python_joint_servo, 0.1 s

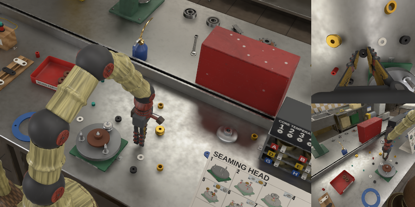R joints -7 15 36 96 1 33 -101, 544 66 35, -1 0 -100, -95 -30 1, 27. Torso joints 268. Base. Camera -287 -689 1467, 52 44 -73, 68 -73 5
arm.servo_j([-0.124, 0.266, 0.630, 1.682, 0.011, 0.568, -1.759])
arm.gripper.move(0.027)
torso.move(0.268)
base.move(0.000, 0.000, 0.000)

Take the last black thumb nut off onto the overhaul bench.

arm.servo_j([-0.127, 0.278, 0.643, 1.681, 0.004, 0.537, -1.728])
arm.gripper.move(0.019)
